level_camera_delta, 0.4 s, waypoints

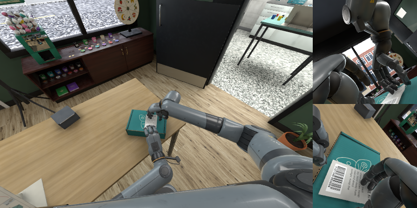R -7 636 411, 8 100 -3, -91 8 41, 45, tips 17 16 123, 26 77 125, 6 78 125, -15 78 121. L -25 598 296, -26 57 78, 21 82 -53, 22, tips 17 -27 124, 25 -66 125, 6 -66 125, -14 -66 121. Base. Head -6 50. Camera 735, 0 77 64, 100 0 0

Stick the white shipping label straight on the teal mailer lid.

R485497480498509499504t500500500i500500500m500506502r500500500 L437476511498513500522t500511500i501489500m500489500r499488500 B500500499
